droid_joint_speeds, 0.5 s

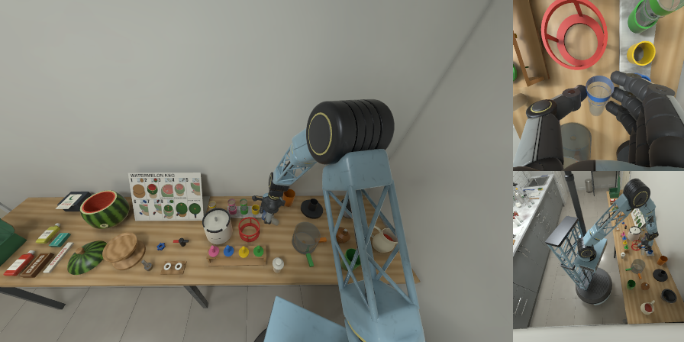R joints -32 40 3 112 14 26 6, 554 388 113, -3 15 -99, 96 27 1, 38, tips 0 -30 176, 30 28 177, 0 31 179, -30 25 178. Torso joints 573. Base. Head 22 41. Camera 18 235 933, 70 28 -66, 37 -93 0

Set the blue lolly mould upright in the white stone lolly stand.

[0.63, 0.01, 0.47, 0.11, 0.85, -0.13, -0.80, 0.85, 0.000, -0.008, 0.002, 0.000, 0.002, 0.000, 0.000, 0.003, 0.000, 0.000, 0.004, 0.001, 0.001, 0.000, 0.000, 0.000, 0.00, 0.00]
